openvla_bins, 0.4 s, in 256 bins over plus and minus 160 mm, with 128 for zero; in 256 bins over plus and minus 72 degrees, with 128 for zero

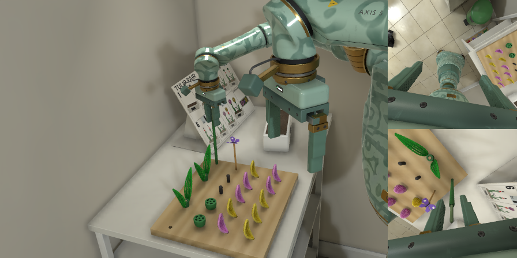R 65 -29 1361, 11 88 47, -56 -33 76, 30. L 161 28 653, 10 88 47, -34 -41 85, 110. Base. Camera 817, -10 -88 -47

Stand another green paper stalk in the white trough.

130 144 137 128 128 128 69 128 128 128 128 128 128 255 128 128 128
